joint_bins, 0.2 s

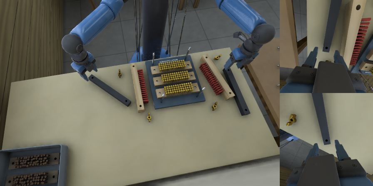R joints 41 -6 100 0 -94 -86, 322 -425 71, 0 0 -100, 71 -71 0, 56. L joints 14 -5 99 0 -94 -14, 398 294 70, 0 0 -100, 0 -100 0, 56. Torso joints 809. Base. Camera 767 -234 789, -38 5 -92, 16 99 -1

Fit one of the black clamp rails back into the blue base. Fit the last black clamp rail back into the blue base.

128 128 125 128 131 128 132 128 128 124 128 131 128 132 128 128 128 128
